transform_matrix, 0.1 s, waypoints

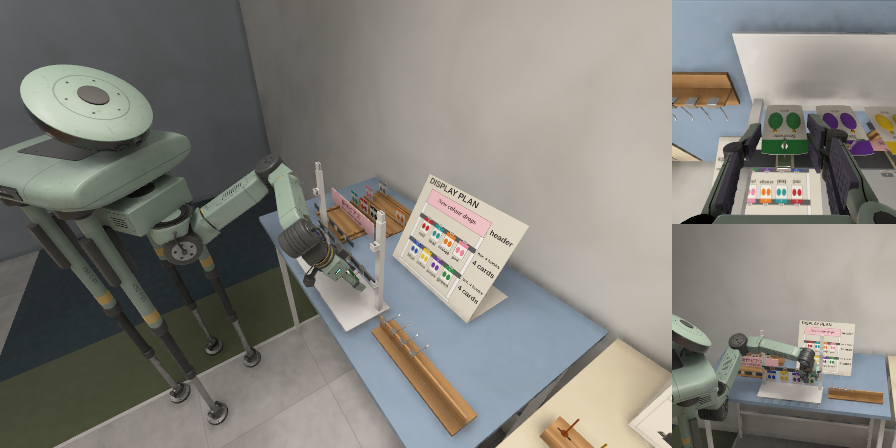R 773 55 121, 35 42 -84, -77 64 -1, 57. Base. Camera 975 -492 747, -32 73 -60, 93 36 -7
matrix: -0.531 -0.770 0.354 0.773 -0.648 0.638 0.416 0.055 -0.547 -0.008 -0.837 0.121; gripper: 0.057
base: 0.000 0.000 0.000

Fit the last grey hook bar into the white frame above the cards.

matrix: -0.533 -0.770 0.351 0.773 -0.643 0.638 0.423 0.055 -0.550 0.000 -0.835 0.123
